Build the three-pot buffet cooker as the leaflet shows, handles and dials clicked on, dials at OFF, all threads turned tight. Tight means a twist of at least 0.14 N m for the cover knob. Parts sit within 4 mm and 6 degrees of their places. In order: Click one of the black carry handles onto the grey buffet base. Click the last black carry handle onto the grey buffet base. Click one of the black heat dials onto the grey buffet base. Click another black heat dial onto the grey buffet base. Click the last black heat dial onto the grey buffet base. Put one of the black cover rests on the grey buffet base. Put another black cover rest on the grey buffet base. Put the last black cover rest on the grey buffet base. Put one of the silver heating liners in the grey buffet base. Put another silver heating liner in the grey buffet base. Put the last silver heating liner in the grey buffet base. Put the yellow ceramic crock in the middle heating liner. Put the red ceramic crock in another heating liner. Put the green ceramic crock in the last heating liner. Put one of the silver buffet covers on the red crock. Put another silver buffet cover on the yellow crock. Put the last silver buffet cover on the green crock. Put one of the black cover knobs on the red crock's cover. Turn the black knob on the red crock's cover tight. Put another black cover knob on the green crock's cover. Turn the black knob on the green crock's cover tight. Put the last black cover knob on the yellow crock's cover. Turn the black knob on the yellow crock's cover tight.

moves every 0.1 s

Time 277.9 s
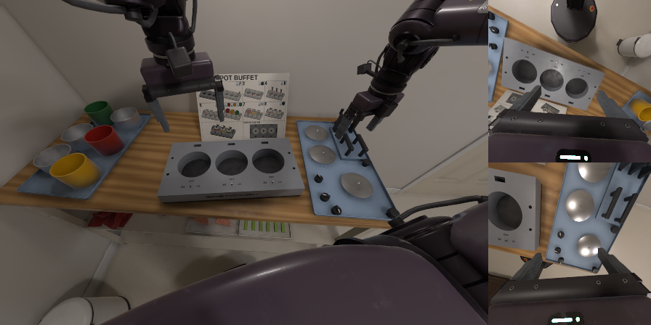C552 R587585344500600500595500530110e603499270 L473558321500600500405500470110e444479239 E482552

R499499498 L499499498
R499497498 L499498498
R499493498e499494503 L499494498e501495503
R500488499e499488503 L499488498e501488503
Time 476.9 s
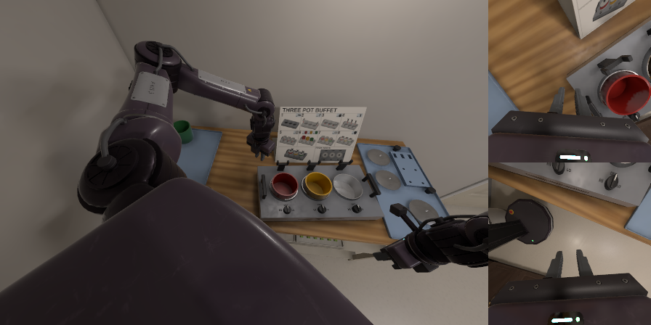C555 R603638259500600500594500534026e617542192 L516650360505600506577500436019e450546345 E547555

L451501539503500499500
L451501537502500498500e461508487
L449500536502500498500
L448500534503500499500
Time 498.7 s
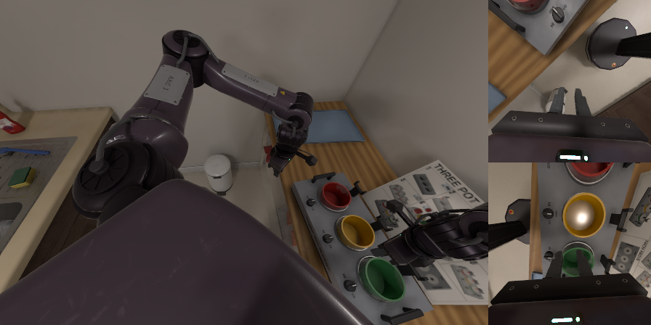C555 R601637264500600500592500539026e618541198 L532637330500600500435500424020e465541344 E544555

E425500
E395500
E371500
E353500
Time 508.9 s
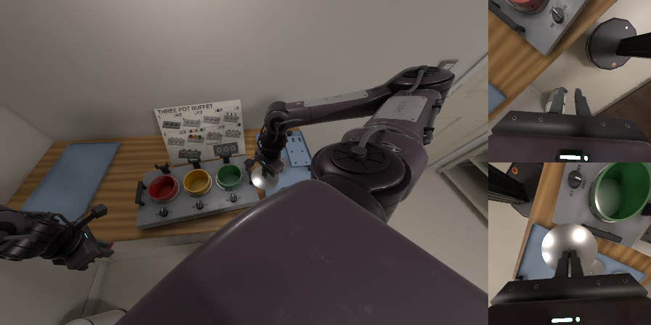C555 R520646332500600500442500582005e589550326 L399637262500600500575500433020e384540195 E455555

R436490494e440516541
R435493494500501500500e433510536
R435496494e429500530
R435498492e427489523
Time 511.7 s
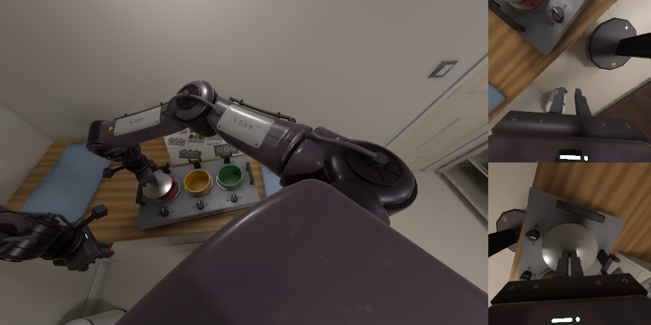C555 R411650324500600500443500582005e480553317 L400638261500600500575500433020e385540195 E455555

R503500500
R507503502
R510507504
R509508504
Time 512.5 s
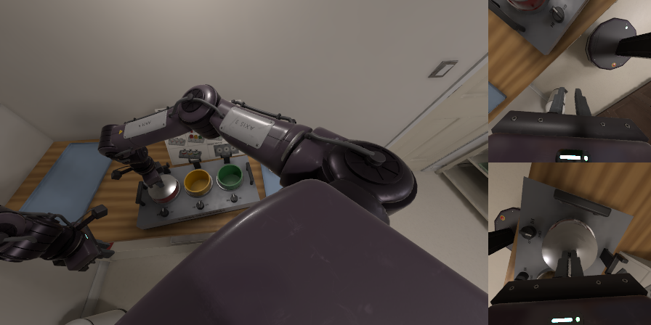C555 R413656326500600500443500582005e482556318 L400638261500600500575500433020e385540195 E455555

hold
hold
R502499500
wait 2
R503499499500500500519
hold
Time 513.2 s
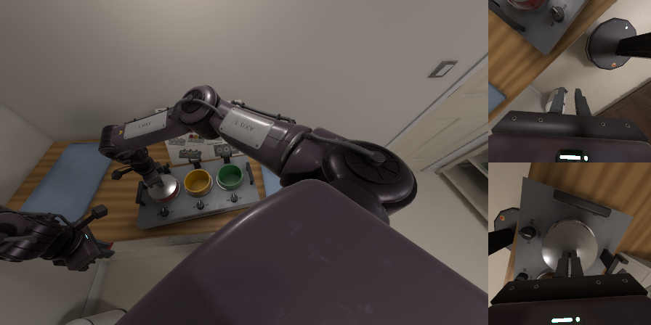C555 R413656326500600500443500582005e482556318 L400638262500600500575500433020e385540195 E455555

hold
hold
hold
hold
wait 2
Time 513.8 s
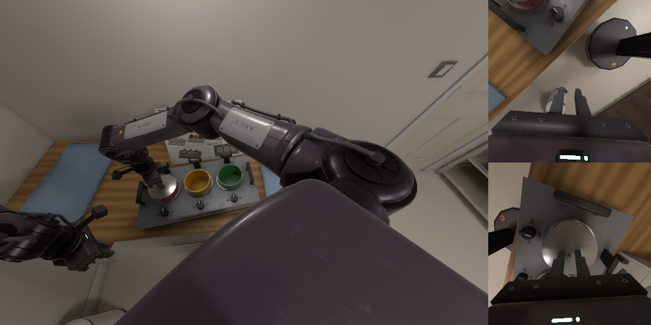C555 R413656326500600500443500582024e482556318 L400638262500600500575500433020e385540195 E455555

hold
hold
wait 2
R503490500
R505480501
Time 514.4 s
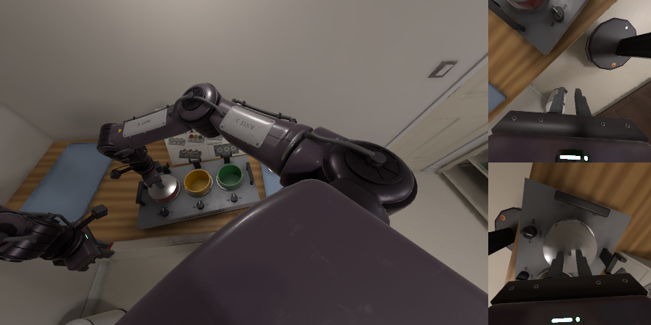C555 R413653326500600500443500582024e482555319 L400638262500600500575500433020e385540195 E455555

R515476508
R527478516
R541482525e533482531
R552487531
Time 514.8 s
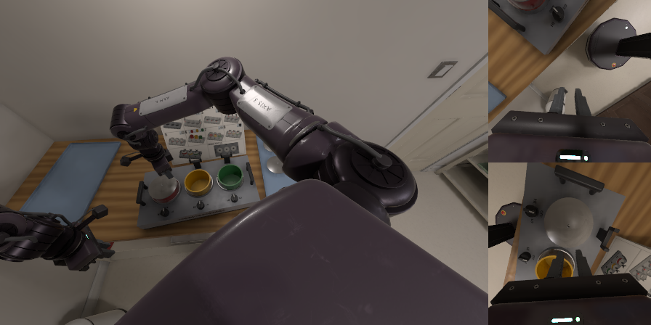C555 R427645335500600500443500582024e494548330 L400638262500600500575500433020e385541195 E455555

R556493534
R557497534
R557500534
R556502534e546495514
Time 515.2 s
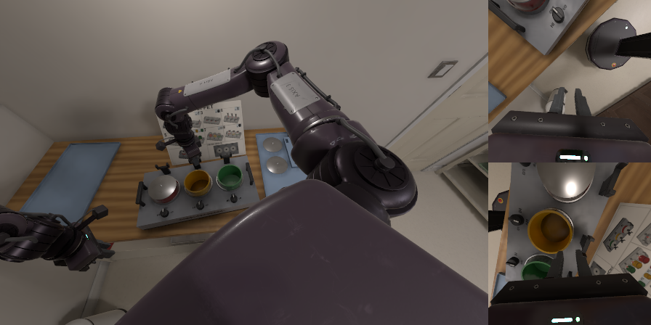C555 R451644350500600500443500582024e517545342 L400638261500600500575500433020e384541194 E455555

R556503534e542496509
R556503534e541499506
R556504534e539499503
R556505534
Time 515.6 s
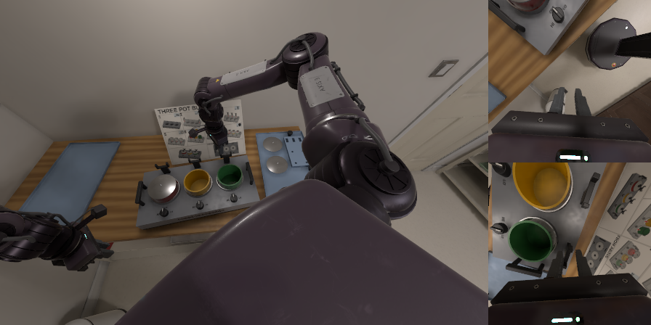C555 R476645366500600500443500582024e538542345 L400637261500600500575500433020e384540194 E455555

R556506534
R555507534
R554509533
R554512532
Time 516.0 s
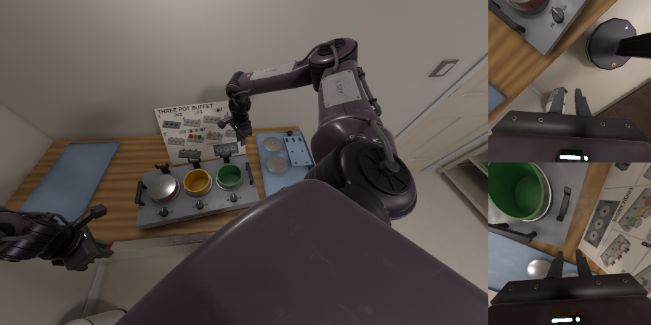C555 R501649381500600499443500582024e553544344 L399637261500600500575500433020e384540194 E455555

R554515532
R553517532e510514498
R552519532e504517499
R552522531
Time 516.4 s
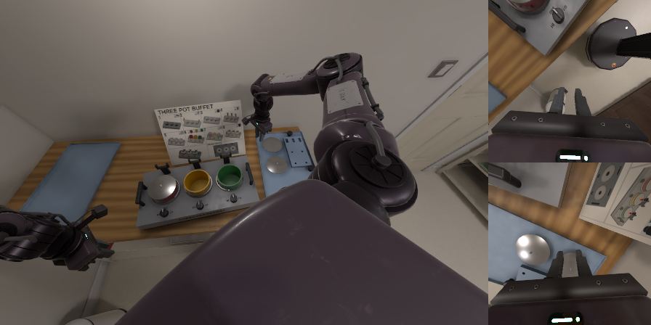C555 R524659397500600499443501582024e559550342 L399638262500600500575500433020e384540194 E455555

R548523529
R542522526
R534521520
R525520515
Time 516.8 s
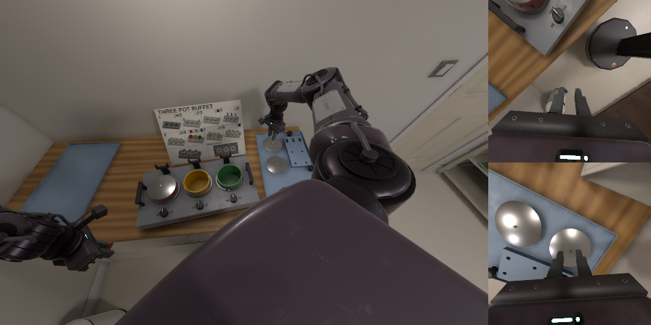C556 R542669408500600499443501582024e554559343 L399637261500600500575500433020e384540194 E455555

R516517508
R507513502
R502506500
R501501499
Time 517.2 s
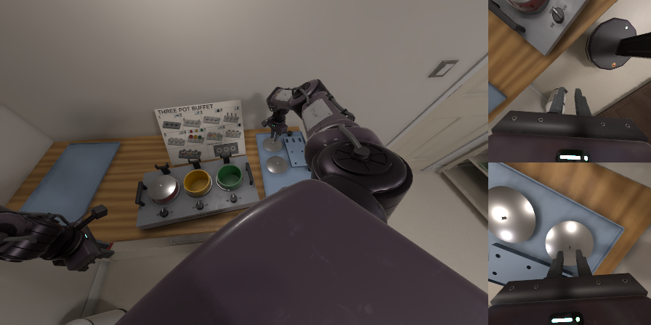C556 R545675410500600499443500582024e548566342 L399638261500600500575500433020e384540194 E455555

hold
R500498497
hold
hold
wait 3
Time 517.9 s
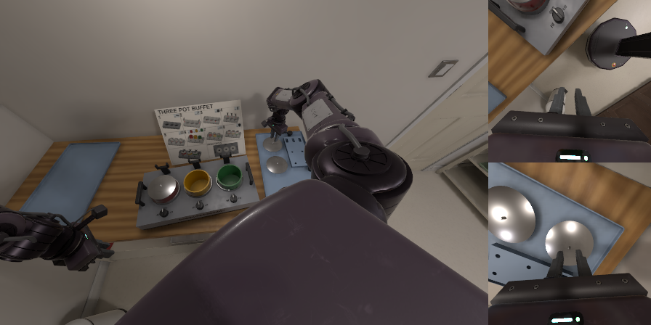C556 R545675410500600500443500582024e548566342 L399638261500600500575500433020e384540194 E455555

hold
R500498497
R499498496
R498498496
hold
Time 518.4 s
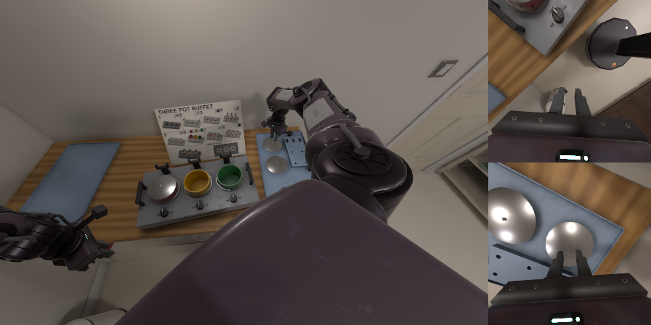C556 R545674409500600500443500582024e549566342 L399637261500600500575500433020e384540194 E455555

hold
hold
R500506497
R500513497
R500513498
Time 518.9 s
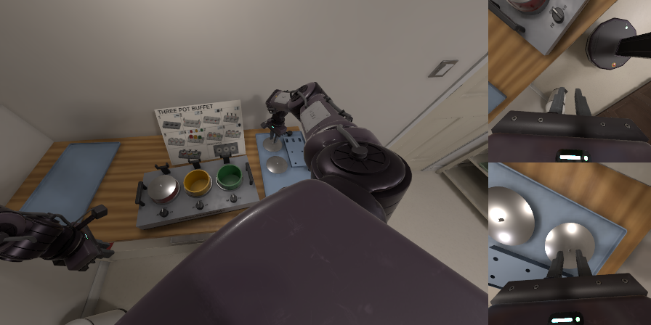C555 R545678409500600499443500582024e546569342 L399637261500600500575500433020e384540194 E455555

R500510498
R500507497
R500505497
hold
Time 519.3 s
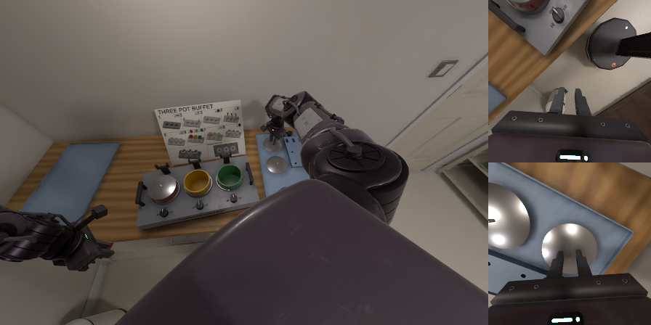C556 R545682409500600499443500582024e543574340 L399638261500600500575500433020e384540194 E455555

hold
hold
R500498497501500500476
hold
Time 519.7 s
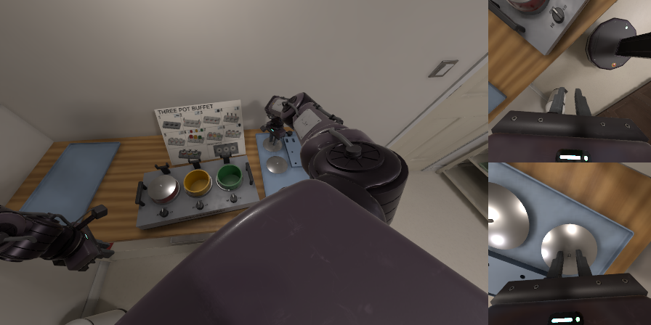C556 R544682409500600500443500582024e543574340 L399638261500600500575500433020e384540194 E455555

hold
hold
hold
hold
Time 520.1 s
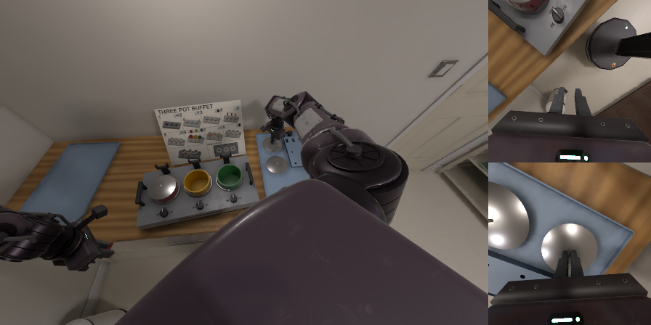C556 R545682410500600500443500582005e544574340 L399637261500600500575500433020e384540194 E455555

R500494497
R500486497
R501478498
R501474497
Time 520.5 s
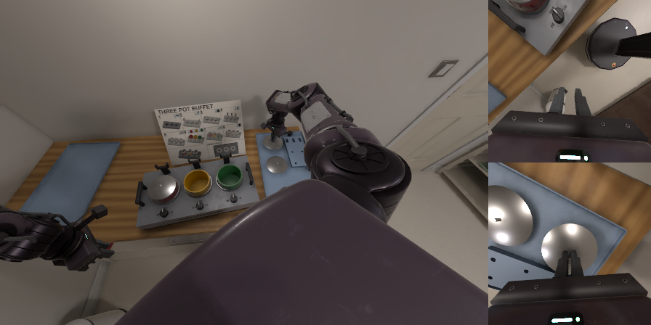C556 R545676409500600501443499582005e548568342 L399638261500600500575500433020e384540194 E455555

R501476496
R500481497
R500488497
hold
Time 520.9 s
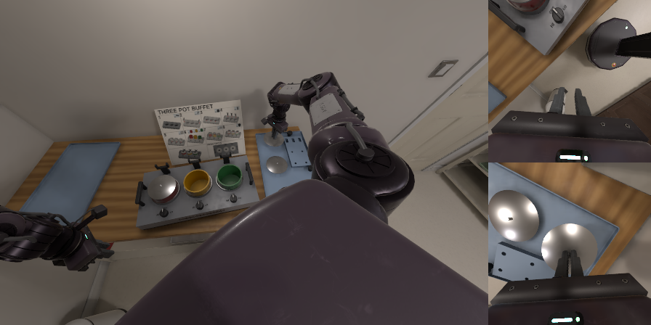C555 R545670409500600500443500582005e553562342 L399637261500600500575500433020e384540194 E455555

R500498498
hold
hold
R493493492
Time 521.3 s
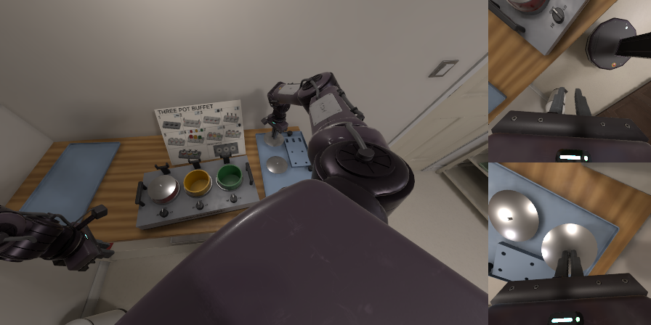C556 R544670409500600500443500582005e552562342 L399638261500600500575500433020e384540194 E455555

R485488485
R476481478
R467475472
R461470468499500500500
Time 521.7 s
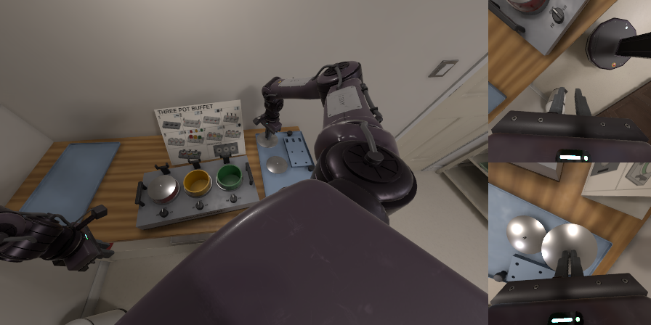C556 R532661399500600501443499582005e561554341 L399637261500600500575500433020e384540194 E455555

R459468466
R458468465
R457470464
R456473463
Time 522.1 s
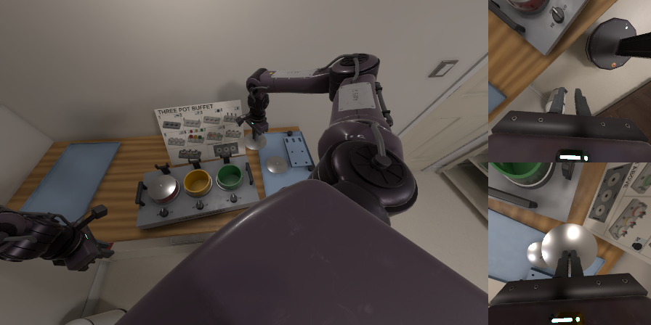C555 R513648384500600500443500582005e566550340 L399638261500600500575500433020e384540194 E455555

R455476463
R454481462e480493507
R453486461
R452490460
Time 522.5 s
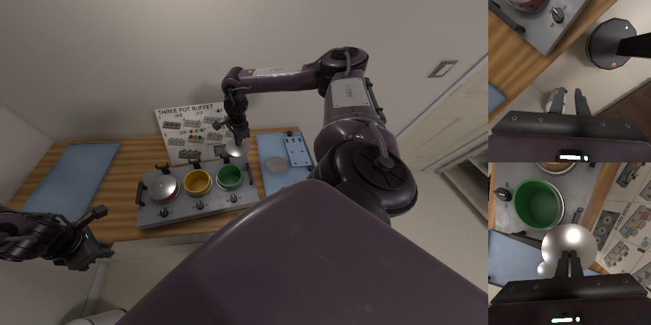C555 R492640368500600500443500582005e559547342 L399638262500600500575500433020e384541195 E455555

R452493460e462494507
R452495460e456491506
R451497460e453497504
R452500460e450498501
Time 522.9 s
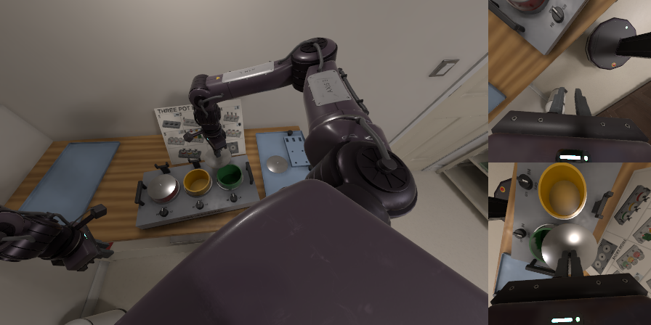C555 R470638350500600500443500582005e542544345 L400637261500600500575500433020e384540194 E455555

R453504461e449493498
R457507464
R461509467
R470513474
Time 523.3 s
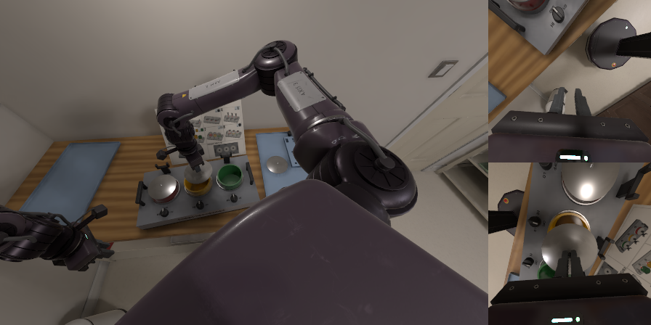C555 R452643335500600500443500582005e522545343 L400637262500600500575500433020e385540195 E455555

R479515481
R488515489
R495512495
R500506498
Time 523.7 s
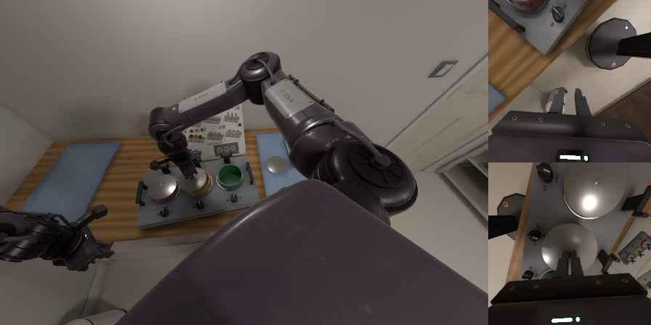C555 R446649331500600500443500582005e514549341 L400637261500600500575500433020e385540194 E455555

hold
hold
hold
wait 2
R501500501
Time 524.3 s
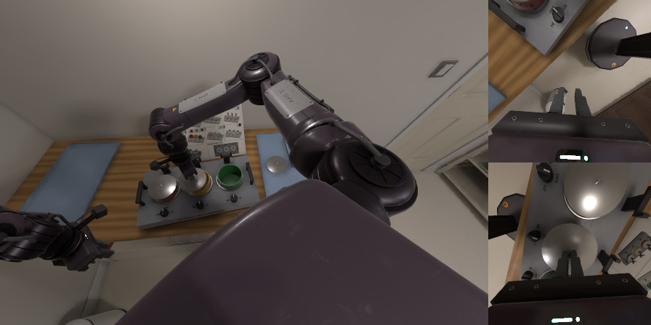C555 R446649331500600500443500582005e513549341 L400637261500600500575500433020e384540195 E455555

R502500501
hold
hold
hold
R504502502
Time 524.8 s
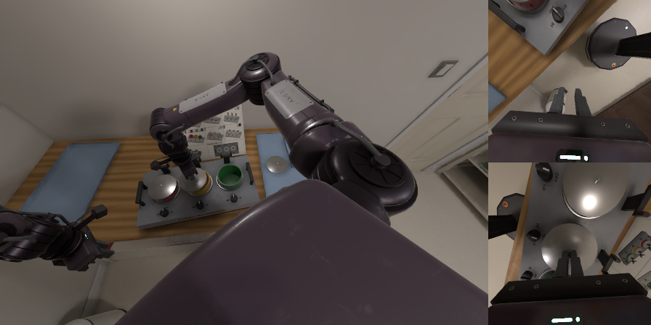C555 R447650332500600500443500582005e514550341 L400637261500600500575500433020e384540194 E455555

R507506505
R508507505
R506506504
R504505502501500500500
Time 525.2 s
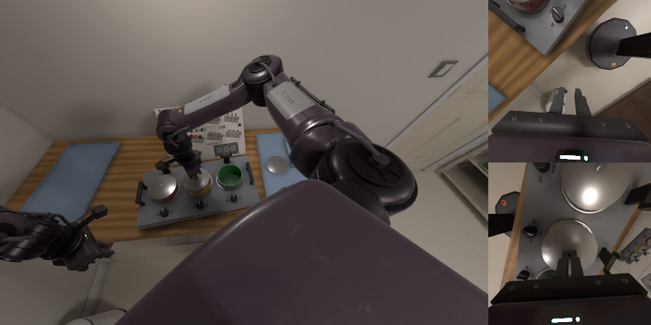C555 R449653334500600500443500582005e515551341 L400637261500600500575500433020e384540194 E455555

R502505500
R501505498e494500498
R501504498
R501502499
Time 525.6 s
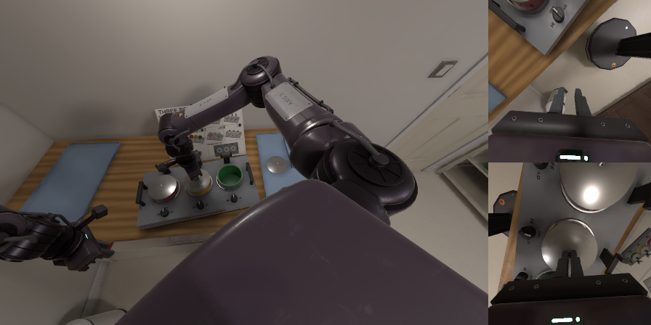C555 R449656334500600500443500582005e514552341 L400638262500600500575500433020e384540195 E455555

R501500500
hold
R501499499
R501499499500500500519
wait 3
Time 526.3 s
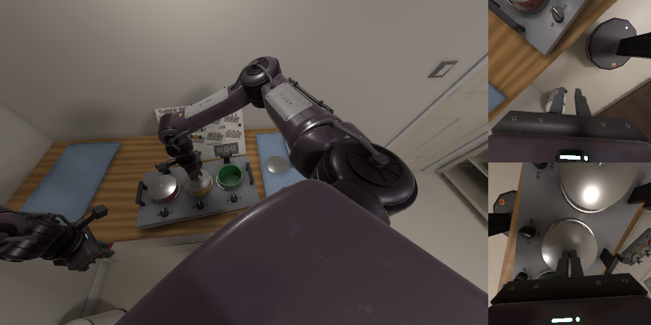C555 R449656334500600500443500582005e514552341 L400638261500600500575500433020e384540195 E455555

hold
hold
hold
hold
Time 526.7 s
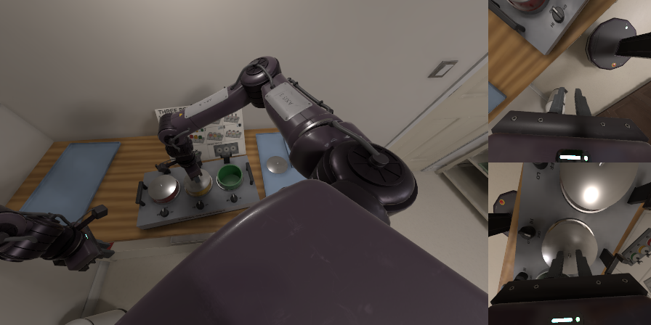C555 R449656334500600500443500582024e514552341 L400638262500600500575500433020e384540195 E455555

R502490499
R504480500
R512477504
R524480508
